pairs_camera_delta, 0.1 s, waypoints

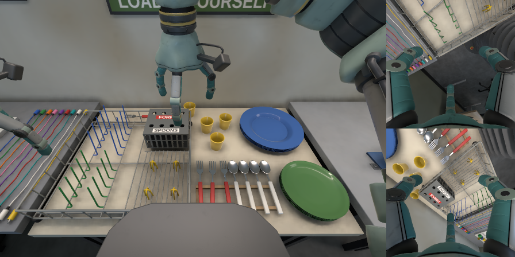R -23 -66 387, 1 69 72, -92 28 -26, 118, tips 0 -67 147, 58 33 147, -58 33 147. L -347 38 304, 0 70 72, 100 0 0, 118, tips 0 68 147, 58 -33 147, -58 -33 147. Base. Head 0 46. Camera 1319, 0 -70 -72

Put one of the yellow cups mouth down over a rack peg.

R: position x=+38 y=+19 z=+74 rotation rx=+0.0 ry=-14.6 rz=-16.5 grip=-16 thumb thumb_x=+0 thumb_y=+5 thumb_z=+0 index index_x=-10 index_y=-5 index_z=+0 middle middle_x=+9 middle_y=-5 middle_z=+0 | L: position x=-1 y=+0 z=+0 rotation rx=+0.1 ry=+0.0 rz=+0.0 grip=-17 thumb thumb_x=+0 thumb_y=-5 thumb_z=+0 index index_x=-10 index_y=+6 index_z=+0 middle middle_x=+10 middle_y=+6 middle_z=+0 | base forward=+0 left=+1 turn_left=+0.0 | head pan=+0.5 tilt=+0.0
